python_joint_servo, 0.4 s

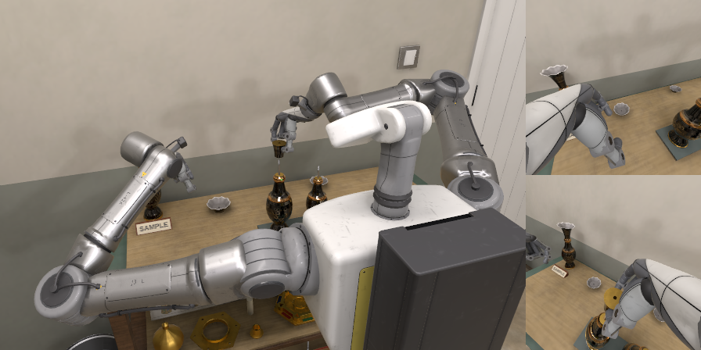R joints 102 50 -69 129 73 -73 104, 532 62 1104, -6 34 -94, 98 18 1, 19, tips 15 25 122, 18 73 123, 7 48 68, -12 46 60. L joints 22 74 8 133 85 -76 62, 531 318 1035, 0 -50 -87, -100 0 0, 30, tips 14 -19 122, 16 -83 124, 7 -47 80, -11 -44 71. Torso joints 604. Base. Camera -466 381 1593, 85 -23 -48, -27 -96 -3
right.servo_j([1.788, 0.877, -1.201, 2.245, 1.280, -1.266, 1.819])
right.gripper.move(0.019)
right.move_thumb(0.015, 0.025, 0.122)
right.move_index(0.018, 0.073, 0.123)
right.move_middle(0.007, 0.048, 0.068)
right.move_ring(-0.012, 0.046, 0.060)
left.servo_j([0.380, 1.297, 0.134, 2.324, 1.481, -1.333, 1.083])
left.gripper.move(0.030)
left.move_thumb(0.014, -0.019, 0.122)
left.move_index(0.016, -0.083, 0.124)
left.move_middle(0.007, -0.047, 0.080)
left.move_ring(-0.011, -0.044, 0.071)
torso.move(0.604)
base.move(0.000, 0.000, 0.000)

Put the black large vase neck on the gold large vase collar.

right.servo_j([1.782, 0.872, -1.206, 2.246, 1.269, -1.265, 1.824])
right.gripper.move(0.004)
right.move_thumb(0.015, 0.030, 0.121)
right.move_index(0.019, 0.067, 0.121)
left.move_ring(-0.011, -0.043, 0.071)
